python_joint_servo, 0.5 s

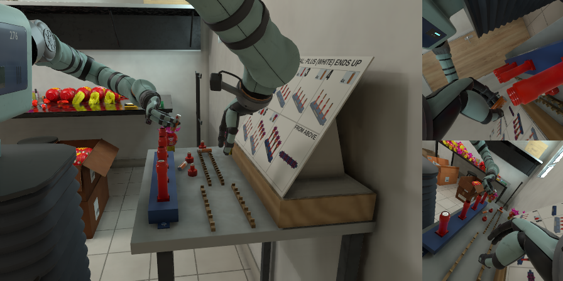R joints 111 43 -121 76 -25 59 91, 520 -70 932, -24 1 -97, 4 100 0, 30, tips 13 18 105, 18 60 105, 4 61 105. L joints 15 78 -31 124 -32 25 9, 424 187 926, 81 -46 -37, 45 89 -12, 10, tips 13 -27 105, 17 -50 105, 3 -50 106. Torso joints 229. Base. Camera 405 -629 1107, 14 95 -28, 99 -15 0
right.servo_j([1.937, 0.747, -2.112, 1.319, -0.437, 1.030, 1.597])
right.gripper.move(0.030)
right.move_thumb(0.013, 0.018, 0.105)
right.move_index(0.018, 0.060, 0.105)
right.move_middle(0.004, 0.061, 0.105)
left.servo_j([0.264, 1.361, -0.545, 2.161, -0.560, 0.434, 0.160])
left.gripper.move(0.010)
left.move_thumb(0.013, -0.027, 0.105)
left.move_index(0.017, -0.050, 0.105)
left.move_middle(0.003, -0.050, 0.106)
torso.move(0.229)
base.move(0.000, 0.000, 0.000)

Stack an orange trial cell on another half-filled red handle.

right.servo_j([1.936, 0.744, -2.112, 1.315, -0.438, 1.032, 1.596])
right.move_thumb(0.013, 0.017, 0.105)
right.move_middle(0.004, 0.060, 0.105)
left.servo_j([-0.023, 1.016, -0.370, 2.225, -0.682, 0.490, -0.330])
left.gripper.move(0.000)
left.move_thumb(0.013, -0.031, 0.104)
left.move_index(0.017, -0.048, 0.104)
left.move_middle(0.004, -0.048, 0.105)
